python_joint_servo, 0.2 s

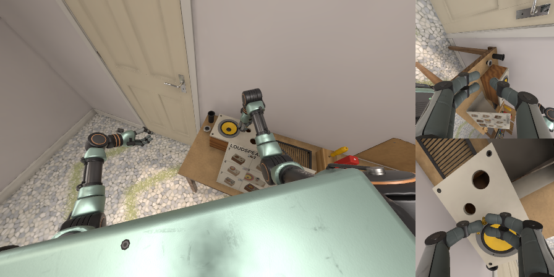R joints 22 9 82 1 -104 -121, 531 -331 1007, -1 -13 -99, -47 88 -11, 2, tips 0 -11 129, 12 9 131, -12 7 130. L joints 12 19 81 66 -71 112, 577 209 1032, 41 -68 -61, 32 -52 79, 17, tips 0 17 145, 12 -16 147, -12 -17 147. Torso joints 924. Base. Camera 121 -14 1670, 50 -11 -86, -21 -98 0
right.servo_j([0.386, 0.163, 1.430, 0.023, -1.818, -2.112])
right.gripper.move(0.002)
right.move_thumb(0.000, -0.011, 0.129)
right.move_index(0.012, 0.009, 0.131)
right.move_middle(-0.012, 0.007, 0.130)
left.servo_j([0.209, 0.333, 1.422, 1.158, -1.231, 1.948])
left.gripper.move(0.017)
left.move_thumb(0.000, 0.017, 0.145)
left.move_index(0.012, -0.016, 0.147)
left.move_middle(-0.012, -0.017, 0.147)
torso.move(0.924)
base.move(0.000, 0.000, 0.000)

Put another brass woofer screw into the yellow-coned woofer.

right.servo_j([0.429, 0.050, 1.352, -0.046, -1.760, -2.322])
right.gripper.move(0.000)
right.move_thumb(0.000, -0.010, 0.129)
right.move_index(0.012, 0.007, 0.130)
left.servo_j([0.209, 0.333, 1.422, 1.159, -1.231, 1.947])
left.gripper.move(0.016)
left.move_thumb(0.000, 0.018, 0.145)
left.move_middle(-0.012, -0.016, 0.147)
